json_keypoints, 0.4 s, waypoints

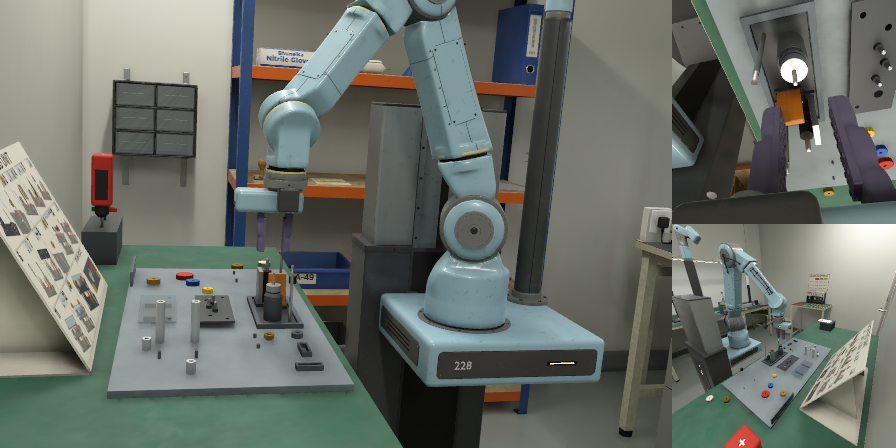R 116 -349 140, -1 -1 -100, 1 -100 1, 28. Base. Camera 1244 -527 383, -96 23 -18, 22 97 6
{"arm": {"points": [116.2, -347.6, 260.2, 115.2, -325.0, 140.0, 115.8, -372.6, 140.5]}, "base": [0.0, 0.0, 0.000]}

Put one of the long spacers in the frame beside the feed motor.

{"arm": {"points": [200.9, -473.2, 223.7, 194.2, -454.4, 103.6, 207.9, -492.6, 103.7]}, "base": [-0.2, 0.0, 0.000]}
